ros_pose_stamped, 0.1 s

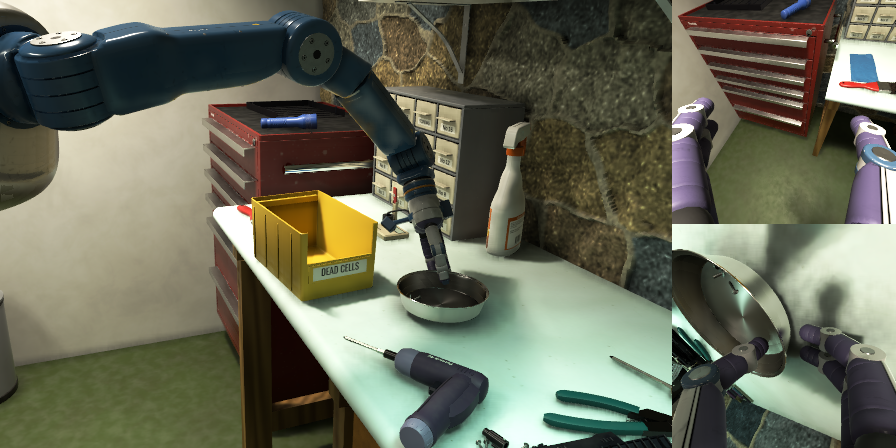R 491 -626 33, -39 -41 -82, 85 18 -50, 30, tips 0 -24 146, 12 23 147, -12 23 147. L 567 262 246, 82 -34 -46, -44 -89 -11, 126, tips 0 75 145, 12 -74 147, -12 -74 147. Camera -464 -795 441, 88 35 -32, 37 -93 3
right_pose: {position: {x: 0.4911, y: -0.6258, z: 0.0326}, orientation: {x: -0.568, y: -0.767, z: 0.297, w: 0.036}}
right_gripper: {position: 0.0297}
right_thumb: {thumb_x: 0.0000, thumb_y: -0.0238, thumb_z: 0.1456}
right_index: {index_x: 0.0115, index_y: 0.0228, index_z: 0.1469}
right_middle: {middle_x: -0.0115, middle_y: 0.0231, middle_z: 0.1469}
left_pose: {position: {x: 0.5672, y: 0.2620, z: 0.2457}, orientation: {x: 0.826, y: -0.224, z: 0.513, w: 0.069}}
left_gripper: {position: 0.1261}
left_thumb: {thumb_x: 0.0000, thumb_y: 0.0751, thumb_z: 0.1454}
left_index: {index_x: 0.0115, index_y: -0.0741, index_z: 0.1465}
left_middle: {middle_x: -0.0115, middle_y: -0.0741, middle_z: 0.1465}

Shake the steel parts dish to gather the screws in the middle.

right_pose: {position: {x: 0.4911, y: -0.6256, z: 0.0324}, orientation: {x: -0.568, y: -0.767, z: 0.297, w: 0.035}}
right_gripper: {position: 0.0270}
right_thumb: {thumb_x: 0.0000, thumb_y: -0.0214, thumb_z: 0.1456}
right_index: {index_x: 0.0115, index_y: 0.0199, index_z: 0.1468}
right_middle: {middle_x: -0.0115, middle_y: 0.0201, middle_z: 0.1468}
left_pose: {position: {x: 0.5671, y: 0.2622, z: 0.2456}, orientation: {x: 0.826, y: -0.224, z: 0.513, w: 0.069}}
